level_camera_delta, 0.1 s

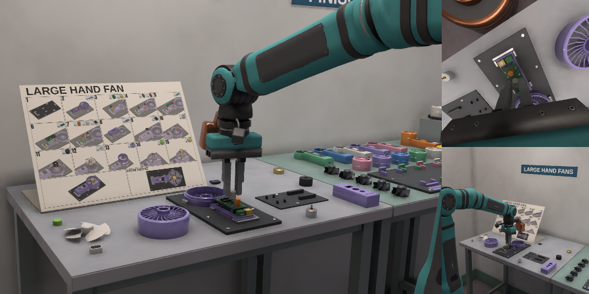R 32 310 1065, 0 100 0, -96 0 -30, 15. Camera 373, 0 20 98, 100 -2 0

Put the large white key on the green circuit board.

R500501500500500500496
